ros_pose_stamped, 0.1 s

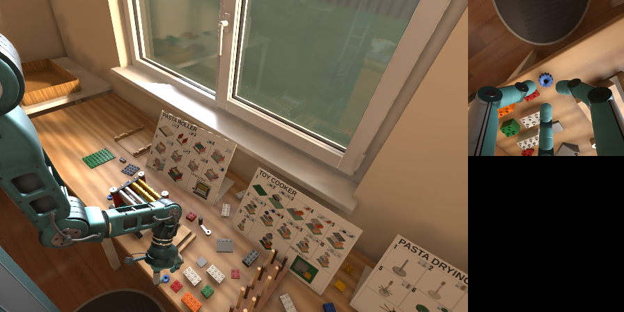R 271 -51 61, 0 0 -100, 71 70 0, 33, tips 0 -25 153, 21 12 152, -21 12 152. Base. Camera 161 -458 918, 49 58 -64, 81 -57 10
pose: {position: {x: 0.2708, y: -0.0509, z: 0.0607}, orientation: {x: -0.388, y: -0.922, z: 0.000, w: 0.000}}
gripper: {position: 0.0329}
thumb: {thumb_x: 0.0000, thumb_y: -0.0252, thumb_z: 0.1527}
index: {index_x: 0.0212, index_y: 0.0122, index_z: 0.1520}
middle: {middle_x: -0.0214, middle_y: 0.0124, middle_z: 0.1522}
base: {forward: 0.0000, left: 0.0000, turn_left: 0.000}

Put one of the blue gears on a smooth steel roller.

pose: {position: {x: 0.2717, y: -0.0513, z: 0.0376}, orientation: {x: -0.388, y: -0.922, z: 0.000, w: -0.001}}
gripper: {position: 0.0333}
index: {index_x: 0.0213, index_y: 0.0126, index_z: 0.1521}
middle: {middle_x: -0.0217, middle_y: 0.0124, middle_z: 0.1523}
